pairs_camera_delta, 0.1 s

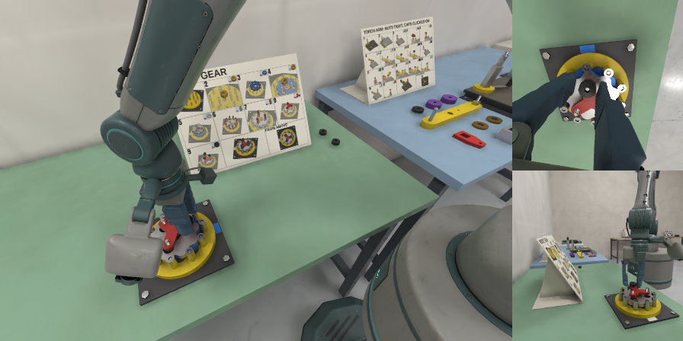R -151 121 490, 3 72 69, 5 69 -72, 36. Camera 499, -4 -72 -69

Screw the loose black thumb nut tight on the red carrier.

position x=+7 y=-1 z=+2 rotation rx=-1.1 ry=-18.9 rz=-18.8
